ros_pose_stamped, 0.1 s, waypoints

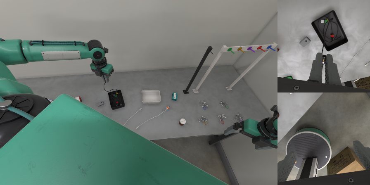R 440 -281 269, 1 1 -100, -1 -100 -1, 110. L 441 438 245, 0 -1 -100, 13 -99 1, 7. Head 29 55. Camera 117 36 801, 50 28 -82, 48 -88 0
right_pose: {position: {x: 0.4402, y: -0.2814, z: 0.2687}, orientation: {x: -1.000, y: 0.003, z: -0.003, w: 0.004}}
right_gripper: {position: 0.1100}
left_pose: {position: {x: 0.4407, y: 0.4375, z: 0.2453}, orientation: {x: 0.998, y: 0.067, z: 0.000, w: 0.003}}
left_gripper: {position: 0.0067}
head: {pan: 0.504, tilt: 0.961}

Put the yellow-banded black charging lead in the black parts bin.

right_pose: {position: {x: 0.4405, y: -0.2801, z: 0.2694}, orientation: {x: -1.000, y: -0.001, z: 0.000, w: 0.000}}
left_pose: {position: {x: 0.4429, y: 0.4088, z: 0.1843}, orientation: {x: 0.925, y: 0.380, z: -0.001, w: 0.003}}
left_gripper: {position: 0.0000}
head: {pan: 0.504, tilt: 0.956}
